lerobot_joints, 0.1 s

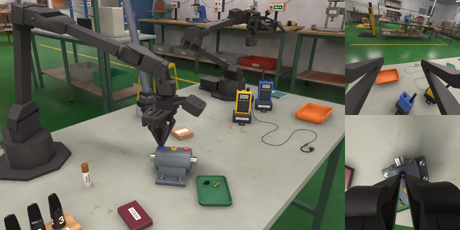R joints 41 12 100 0 68 16, 360 -207 892, 0 0 -100, -43 90 0, 6. L joints -83 -63 142 77 99 104, 258 477 1121, 94 -23 -25, -22 -97 8, 66. Camera 878 -609 1250, -70 59 -39, 65 76 0
{"right_j1.pos": 41.3, "right_j2.pos": 12.0, "right_j3.pos": 100.1, "right_j4.pos": 0.0, "right_j5.pos": 67.8, "right_j6.pos": 15.6, "right_grip.pos": 9, "left_j1.pos": -82.7, "left_j2.pos": -63.0, "left_j3.pos": 142.4, "left_j4.pos": 76.7, "left_j5.pos": 98.8, "left_j6.pos": 103.7, "left_grip.pos": 100}

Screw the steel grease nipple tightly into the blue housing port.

{"right_j1.pos": 41.1, "right_j2.pos": 12.0, "right_j3.pos": 100.2, "right_j4.pos": 0.0, "right_j5.pos": 67.9, "right_j6.pos": 39.0, "right_grip.pos": 0, "left_j1.pos": -82.7, "left_j2.pos": -63.0, "left_j3.pos": 142.4, "left_j4.pos": 76.7, "left_j5.pos": 98.8, "left_j6.pos": 103.7, "left_grip.pos": 100}
